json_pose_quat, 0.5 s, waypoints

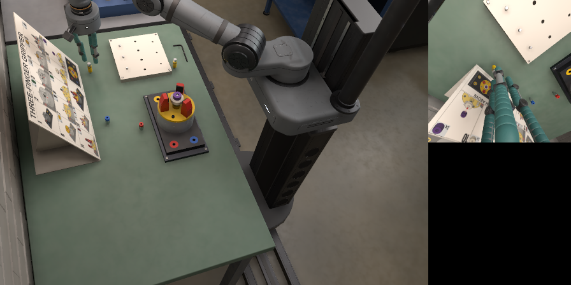R 610 -335 92, -2 0 -100, -100 -3 2, 30. Base. Camera 680 738 1138, -29 -49 -82, -93 33 12
{"arm": {"position": [0.610, -0.335, 0.092], "rotation": [0.006, 0.717, -0.697, -0.007], "gripper": 0.030}, "base": [0.000, 0.000, 0.000]}

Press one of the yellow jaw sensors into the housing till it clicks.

{"arm": {"position": [0.618, -0.346, 0.072], "rotation": [0.000, 0.717, -0.697, 0.000]}}
